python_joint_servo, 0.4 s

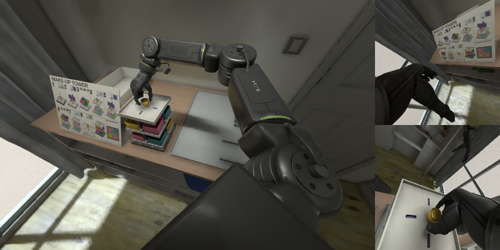R joints 101 40 -101 71 134 -74 -70, 571 -169 244, 1 1 -100, -7 100 1, 25, tips 13 13 105, 13 65 106, 5 37 62, -9 34 55, -18 33 50. L joints -24 127 30 118 89 -50 57, 504 264 306, 0 0 -100, -100 0 0, 81, tips 13 10 103, 18 -89 104, 3 -90 105, -11 -90 102, -24 -88 86. Torso joints 756. Base. Head -38 49. Camera 115 -48 583, 52 -40 -76, -61 -79 0
right.servo_j([1.771, 0.702, -1.766, 1.243, 2.335, -1.283, -1.214])
right.gripper.move(0.025)
right.move_thumb(0.013, 0.013, 0.105)
right.move_index(0.013, 0.065, 0.106)
right.move_middle(0.005, 0.037, 0.062)
right.move_ring(-0.009, 0.034, 0.055)
right.move_little(-0.018, 0.033, 0.050)
left.servo_j([-0.422, 2.217, 0.515, 2.065, 1.549, -0.873, 0.988])
left.gripper.move(0.081)
left.move_thumb(0.013, 0.010, 0.103)
left.move_index(0.018, -0.089, 0.104)
left.move_middle(0.003, -0.090, 0.105)
left.move_ring(-0.011, -0.090, 0.102)
left.move_little(-0.024, -0.088, 0.086)
torso.move(0.756)
base.move(0.000, 0.000, 0.000)
head.move(-0.662, 0.854)

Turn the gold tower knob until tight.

right.servo_j([1.775, 0.697, -1.771, 1.242, 2.330, -1.279, -1.190])
right.gripper.move(0.016)
right.move_thumb(0.013, 0.019, 0.105)
right.move_index(0.013, 0.059, 0.106)
head.move(-0.660, 0.853)
